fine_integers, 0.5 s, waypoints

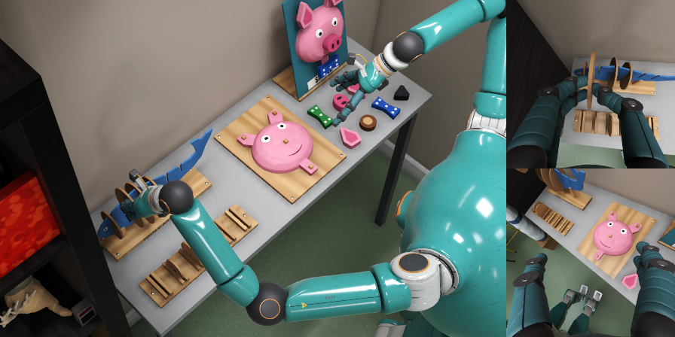R 430 -154 285, 53 39 -75, 37 -90 -22, 126, tips 0 -75 146, 12 74 147, -12 74 147. L 735 336 276, 63 -13 -77, -27 -96 -6, 0, tips 0 7 145, 12 -8 147, -12 -8 146. Base. Camera 77 1021 1778, 25 -50 -83, -89 -46 0
42991,-15411,28485,-26362,-4101,-8846,12610,0,-7488,14559,1151,7362,14674,-1152,7362,14675,73525,33583,27567,28873,-4324,10633,0,0,708,14497,1152,-818,14653,-1152,-824,14622,0,0,0

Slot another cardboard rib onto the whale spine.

42991,-15424,28469,-26352,-4100,-8836,12610,0,-7487,14559,1152,7360,14675,-1151,7360,14675,78655,30243,28611,28818,-4244,10745,0,0,-2393,12397,1151,1738,13206,-1151,1624,13237,2,-68,-1
